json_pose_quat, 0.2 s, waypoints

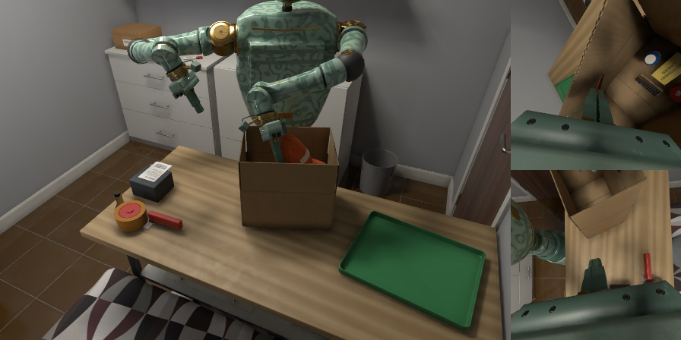R 356 -302 351, 10 42 -90, 97 -23 0, 0. L 524 -35 254, 53 28 -80, -79 -19 -58, 2. Base. Camera 1467 -73 919, -80 -3 -60, -2 100 -2
{"right": {"position": [0.356, -0.302, 0.351], "rotation": [0.138, -0.765, -0.604, -0.176], "gripper": 0.000}, "left": {"position": [0.524, -0.035, 0.254], "rotation": [0.283, -0.761, 0.568, -0.134], "gripper": 0.002}, "base": [0.000, 0.000, 0.000]}

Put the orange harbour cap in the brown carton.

{"right": {"position": [0.355, -0.302, 0.351]}, "left": {"position": [0.524, -0.033, 0.208], "rotation": [0.282, -0.761, 0.569, -0.134], "gripper": 0.000}}
